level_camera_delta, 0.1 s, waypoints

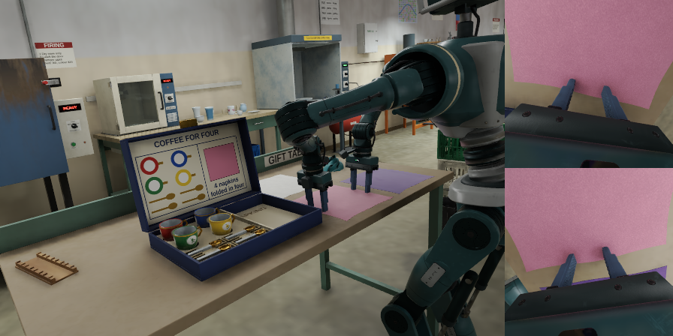R 359 435 1297, -8 100 -6, -62 -1 78, 50. L 176 435 1153, 7 100 7, 63 1 -77, 50. Base. Camera 449, -2 24 97, 100 10 0

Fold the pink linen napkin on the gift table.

R500502500500500500493 L500503500500499500495 B500500500
